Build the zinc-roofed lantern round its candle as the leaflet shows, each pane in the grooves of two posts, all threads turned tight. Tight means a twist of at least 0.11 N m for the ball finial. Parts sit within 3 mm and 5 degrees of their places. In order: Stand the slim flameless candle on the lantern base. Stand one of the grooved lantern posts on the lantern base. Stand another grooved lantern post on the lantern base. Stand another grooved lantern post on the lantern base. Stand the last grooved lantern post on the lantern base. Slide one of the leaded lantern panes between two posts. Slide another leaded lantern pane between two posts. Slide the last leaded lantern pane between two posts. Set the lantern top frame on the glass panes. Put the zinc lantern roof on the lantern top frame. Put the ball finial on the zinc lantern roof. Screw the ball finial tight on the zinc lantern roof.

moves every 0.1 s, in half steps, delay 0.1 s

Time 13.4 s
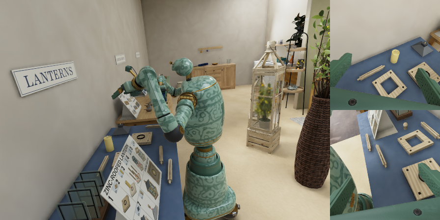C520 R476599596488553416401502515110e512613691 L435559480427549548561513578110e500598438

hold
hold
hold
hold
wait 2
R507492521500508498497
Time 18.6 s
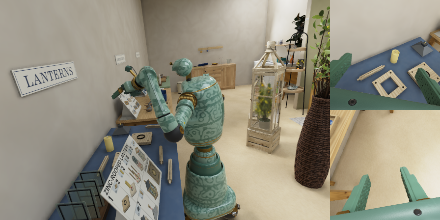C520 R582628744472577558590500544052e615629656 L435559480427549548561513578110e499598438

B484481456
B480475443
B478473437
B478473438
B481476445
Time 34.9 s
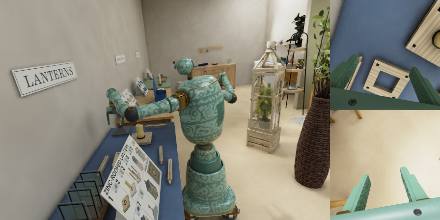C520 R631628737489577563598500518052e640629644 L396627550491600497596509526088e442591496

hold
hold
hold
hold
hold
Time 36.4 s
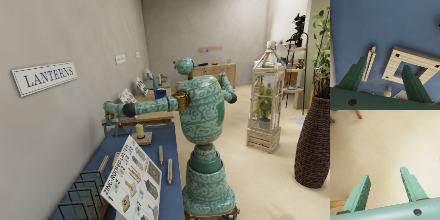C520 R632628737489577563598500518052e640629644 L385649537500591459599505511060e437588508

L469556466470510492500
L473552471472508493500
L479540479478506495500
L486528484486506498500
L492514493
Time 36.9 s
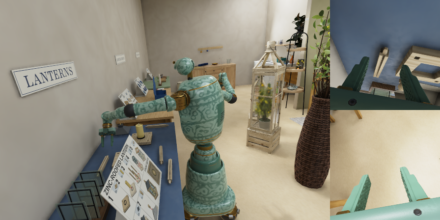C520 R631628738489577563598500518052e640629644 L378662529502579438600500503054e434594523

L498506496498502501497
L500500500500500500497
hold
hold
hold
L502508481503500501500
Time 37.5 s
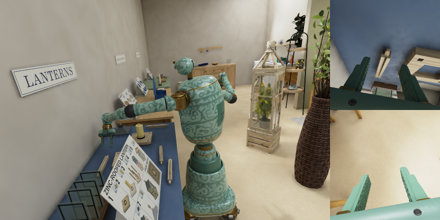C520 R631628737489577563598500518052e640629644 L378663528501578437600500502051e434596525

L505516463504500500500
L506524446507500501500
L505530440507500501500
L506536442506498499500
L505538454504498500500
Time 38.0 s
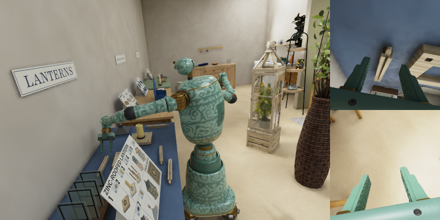C520 R631628737489577563598500518052e640629644 L379668519501580440600500502051e435597516

L503536468503500501500
L501530479
L500516491
hold
hold
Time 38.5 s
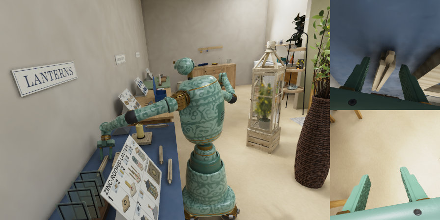C520 R631628737489577563598500518052e640629644 L380676511501581442600500503051e437601511

L502500499500500500460
L502500499500500500460
L500500500500500500460
L500498500500500500490
L500498500500500500490
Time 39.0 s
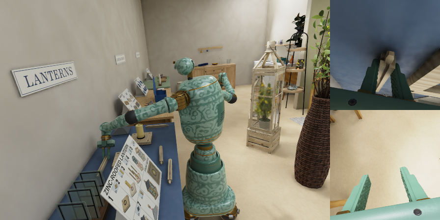C520 R631628737489577563598500518052e640629644 L380676511501581442600500503021e437601511

L500498500500500500490
L500500500
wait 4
L502476499
L503452503
L509432520506500499500
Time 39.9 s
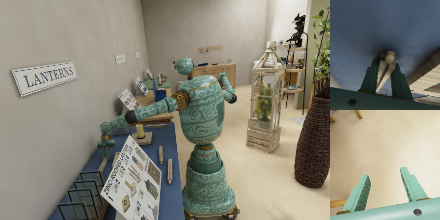C520 R631628737489577563598500518052e640629644 L380675511501581442600500502021e437600511

L519426542513502499500
L529434568521504497500
L537448589526504494500
L541456598529504495500
L541458602529504495500
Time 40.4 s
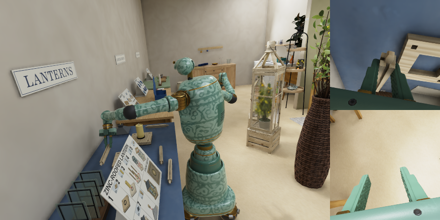C520 R632628737489577563598500518052e640629644 L385658524501589454600499500021e438590505

L544458603531504495500
L544458603531504495500
L544458603531504495500
L542458604531504496500
L542458604531506496500
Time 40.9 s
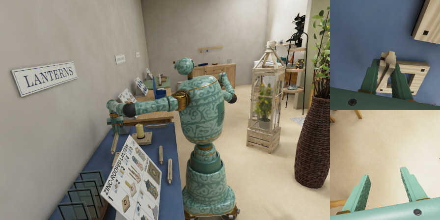C520 R631628737489577563598500518052e640629644 L396647551503598478600496496021e438587505

L544456603531506495500
L544456603531504495500
L544456603531504496500
L544456603531504496500
L544456603531506495500
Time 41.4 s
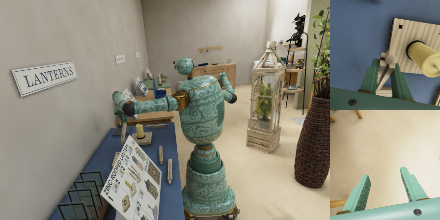C520 R631628737489577563598500518052e640629644 L406636578506600505599495491021e436587511

L542456604531506495500
L542454604531504496500
L544452603531504496500
L544454601531504496500
L540458596529504495500
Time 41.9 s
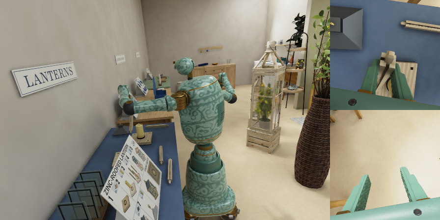C520 R631628737489577563598500518052e640629644 L417624604510595531599495485021e434589521

L535462585527504496500
L529468572523504498500
L524474557519502498500
L515484533512502497500
hold
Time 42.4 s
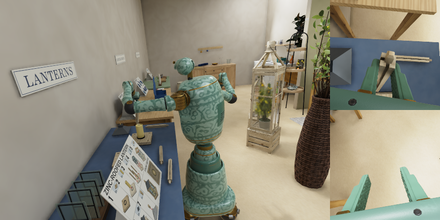C520 R631628737489577563598500518052e640629644 L426615625513586550598496481021e434591531

L500498500
hold
hold
R502492499e514474487 L502490499e502490499
R502476499e527444477 L502474499501500502500e507468497
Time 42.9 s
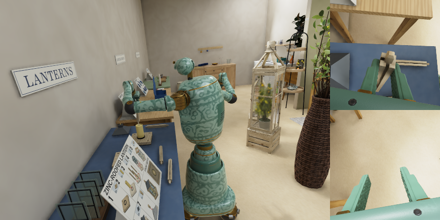C520 R631628737489577563598500518052e640629644 L426615626514584552598495480021e434592532

R504460498e535420475 L504456498e512446497
R504448498501500502500e534412478 L504444498e514436496
R501440497e534410482 L502440499e513432499
R499448498e525426488 L500450500e511442499
R500462500e516444492 L499462498e511454499
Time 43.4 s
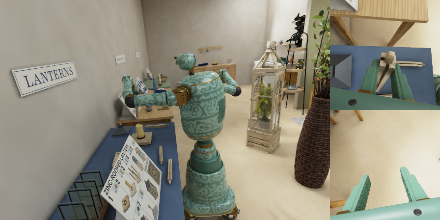C520 R632618737488577563598501517052e648609639 L427603626514584552598496480021e436578531

R501460502e516442492 L500460500e511454499
R500460500e516440492 L500460500e512450501
R501456497e518434492 L500458500e512448501
R500456500e518432492 L500460500e512448501
R500468500e516436492 L500470500e511454499
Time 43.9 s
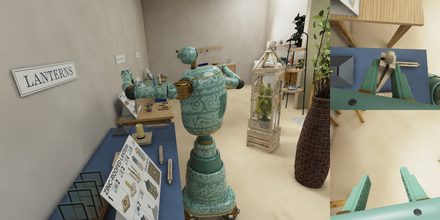C520 R632607737488577563598501518052e652592637 L427593626514584552598496480021e439565531

R500484500499500498500e509462496 L498488501e505472502
Re504486498
R498500501
hold
hold
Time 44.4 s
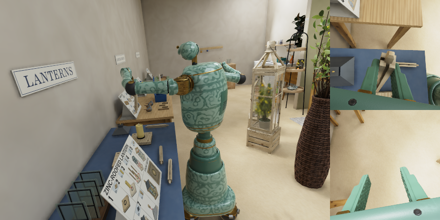C520 R631603737489577563598500518052e655584636 L426589627514584552598496480021e441559531

hold
B497503504
B490509512
B482516521
B475522530
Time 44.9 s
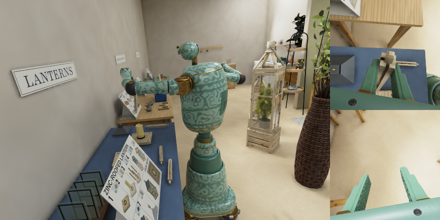C520 R629603737488577562598500519052e654584635 L426589623513585552598496482021e442559527

B469527537
B465530542
B463531544
B463531544
B466530540
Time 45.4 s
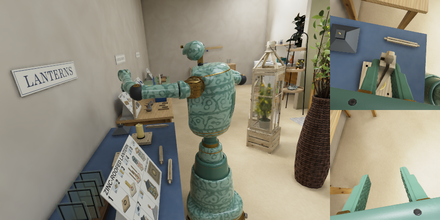C520 R615603724480577561595500532052e653584627 L428589584506584553600496495021e457559492

B471526534
L498500502498500498500 B477520527
B485513518
B493506508
L499500504500500500500
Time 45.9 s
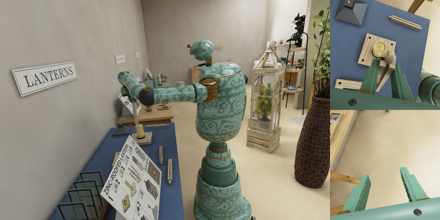C520 R604602712473577558591500542052e652584620 L434589551500585553600496507021e472559464

hold
L500500500
hold
hold
hold
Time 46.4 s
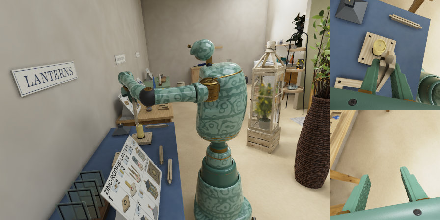C520 R603603712473577558590500543052e652584620 L435589551500585553600496507021e473559463

L507504519506504499500
L519512537514506498500
L529520562522510496500
L536522579528512495500
L537526587531512493500
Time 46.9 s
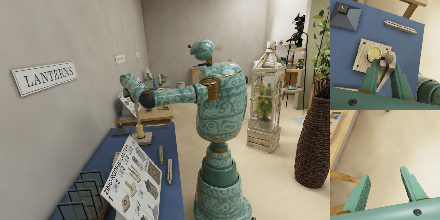C520 R603603712473577558590500543052e652584620 L438591559504580560600494502021e473564466

L535526587535510494500
L526528581536502496500
L514534573532494499500
L501552565523490502500
L492572560513492504500
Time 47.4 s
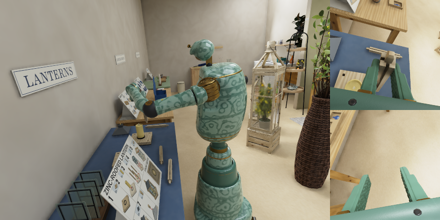C520 R603603712473577558590500543052e652584620 L445599580510559580599490495021e474580474

L484580551505496507500
L478578540500496510500
L476564526494496511500
L478544514494498511500
L487522504
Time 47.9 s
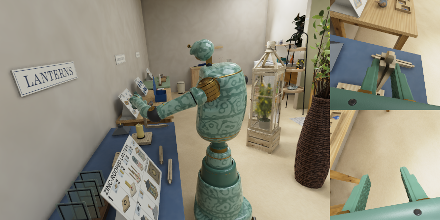C520 R603603712473577558590500543052e652584620 L442618592503556583600497499021e477590485

L494508499498498502500
hold
hold
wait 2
L502498498
hold
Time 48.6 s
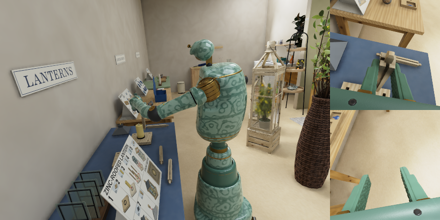C520 R603603712473577558590500543052e652584620 L440621593500558582600500500021e477590486

hold
L500500498
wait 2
L517502495
L533506492
L543512491
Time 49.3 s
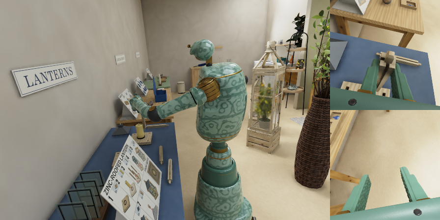C520 R603603712473577558590500543052e652584620 L441621592500558582600500500021e477591485

L541516491
L527522493
L511524496
L504516499
hold
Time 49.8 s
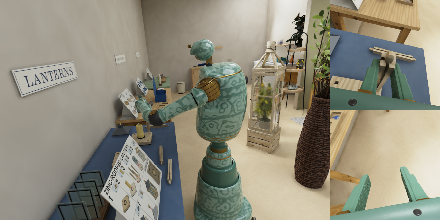C520 R603603712473577558590500543052e652584620 L449626590500558582600500500021e478595480

hold
hold
L498500498
L498504498
L498508500
L500510500
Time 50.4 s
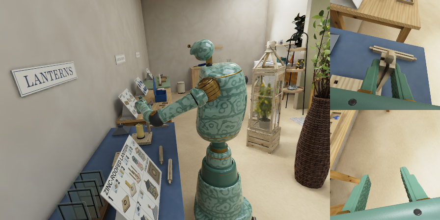C520 R603603712473577558590500543052e652584620 L449627590500558582600500500021e479595480

L500510500
L500510498
L500512498
L500512498
L500510500498500502500
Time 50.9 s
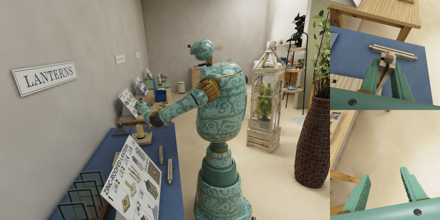C520 R603603712473577558590500543052e652584620 L449630590501557582600499500021e479597480

L500510500
L498510498
L498512498
L500500500
L500500500
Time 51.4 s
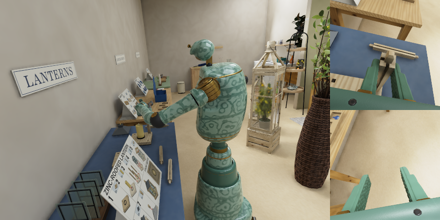C520 R604603712473577558590500543052e652584620 L449632590501557582600499500021e480598481

hold
hold
hold
hold
L500500498500500500531
hold
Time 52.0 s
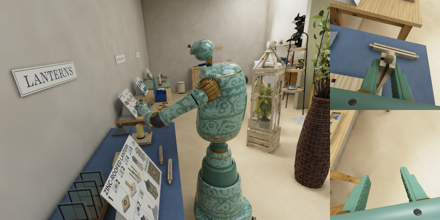C520 R603603712473577558590500543052e652584620 L449632590500558582600500500021e480598481

hold
L500498500
hold
hold
hold
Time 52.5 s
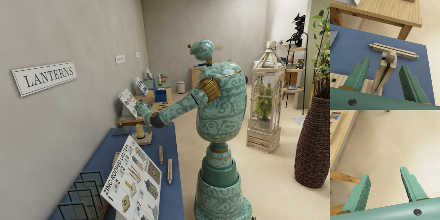C520 R603603712473577558590500543052e652584620 L449632590500558582600500500052e480598480

hold
hold
hold
hold
hold
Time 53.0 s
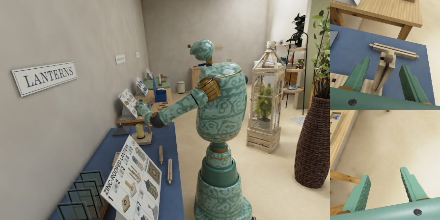C520 R603603712473577558590500543052e652584620 L449632590500558582600500500052e480598480

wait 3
Re494514503
Re483540509
Re476554512
Re470558515
Re467554518
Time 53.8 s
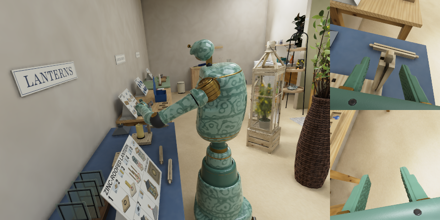C520 R604603712472577558590500543052e649590622 L449632590500558582600500500052e480598480

R490502491496500499500e474540515 L499488494
R476506476491502497500 L500470486
R456510457485502496500 L502446473
R439514441479504495500 L502424463498500500500
R427518431475504494500 L497418446498492500500
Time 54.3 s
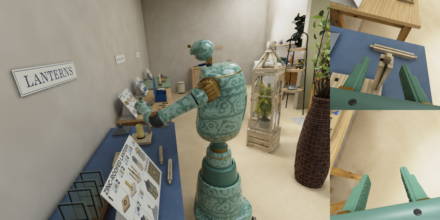C520 R599604708474580554591501542052e645597625 L449626588500557582600500500052e478595477

R420520426472504493500 L491430426496482499500
R420518422472504493500 L486446409495474497500
R419516420472504493500e481478552 L480456398493470495500
R419518420471506495500 L480464394493468495500
R420518422471506495500 L480466394493466495500
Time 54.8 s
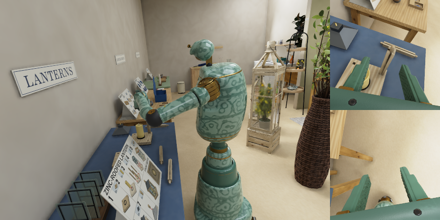C520 R579609688482592535593504537052e643590634 L446609568488561579599498517052e478586458

R419520420470504493500 L480466394493466495500
R421520418472504493500 L480464394493466495500
R423522418473504495500 L480466394493466495500
R425522417473504495500 L481466392491466495500
R429524415473504495500 L481464392491466493500
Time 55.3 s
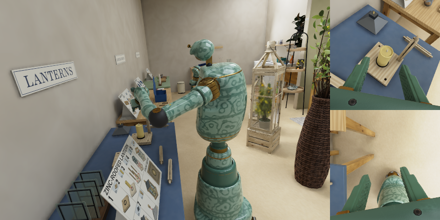C520 R558615668489599513595507531052e631587650 L441600540468566568589496546052e485578437

R430526413473504495500 L481464392493464493500
R432528412475504496500 L481466392493464495500
R434530412475504496500 L483466391493466495500
R436532410475502496500 L483464389493466495500
R437534407475502498500e424504527 L483464389491466495500
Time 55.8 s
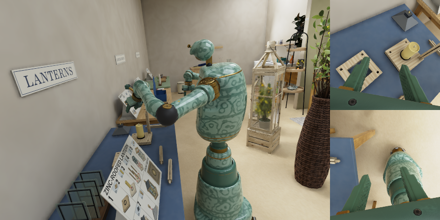C520 R541622645495599491597507525052e612587663 L436591512452571551570497571052e495569423

R440534411477504498500e424508521 L484466395491468495500
R445532414477506498500e424526509 L486470407493470495500
R445532414477504498500e424556493 L488474419495474495500
R442534409475504498500e421584475 L491480435495480497500
R439534407475504498500e421590463 L494484452496484499500
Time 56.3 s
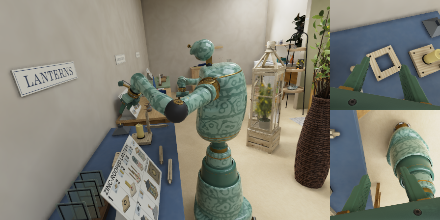C520 R526631623499596473598507520052e592591668 L432583487444576532548499587052e504564415

R441534405477504496500e425586454 L498492474
R441534407477504496500
R441534407477504496500
R443536406477504498500 L500500502
R441536407477504498500
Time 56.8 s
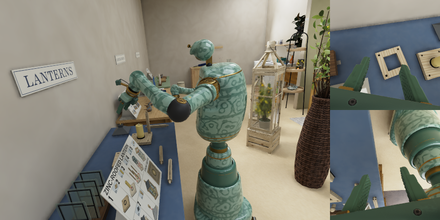C520 R511641599502589454599506515052e572612656 L431581480442577527542500591052e506563413

R441534407477504496500
R442534409479504495500
R444534408479504495500e456546420
R442534409477506498500
R443534406477506498500
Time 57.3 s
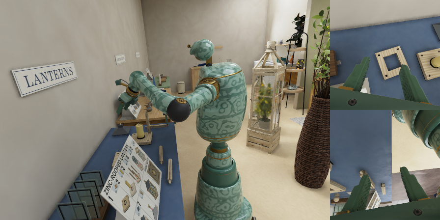C520 R496650576504578438599504511052e558625638 L431581480442577527542501591052e506563414

R442534409479506495500
R444532412479504495500
R450528419481504497500
R455524429484504499500
R463520439486504498500
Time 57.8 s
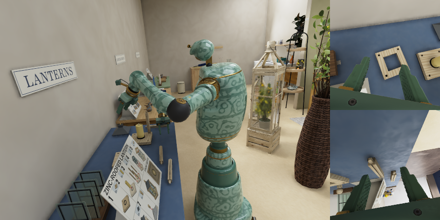C520 R482659553505565424600501507052e547630618 L431581480442577527542500591052e506563414

R472516456489504498500
R486508476
hold
hold
R500500500
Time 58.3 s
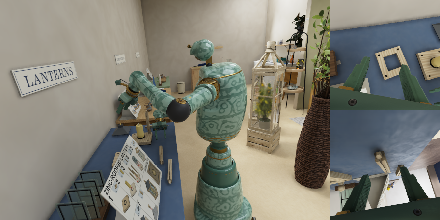C520 R476662544504559419600499505052e543630609 L431581480442577527542500591052e506563414

R499504494
R497510480504500501500
R496518462513500502500
R495524448517502503500
R496530444517502503500e482492469
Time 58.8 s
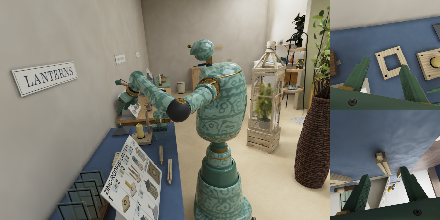C520 R476664540504562422600500505052e541630606 L431581481442577527542500591052e506563414

R498536452514502502500e482490479
R498536466e485492482
R500532478504500501500
R500524486
R501512494
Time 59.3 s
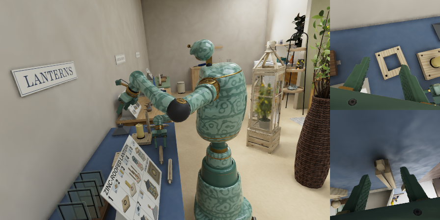C520 R475673529503570428600500504052e538628600 L431581480442577527542500591052e506563414

hold
hold
R500498500500500500460
R500498500500500500460
R500500500500500500460
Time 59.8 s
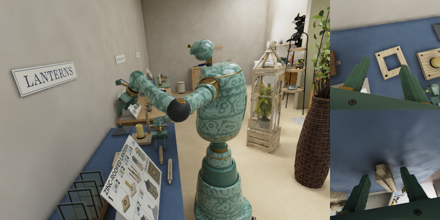C520 R475675528502570428600501504052e538628599 L431581480442577527542500591052e506563414

R500500500500500500478
hold
hold
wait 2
R500478500
R500454500500500502500
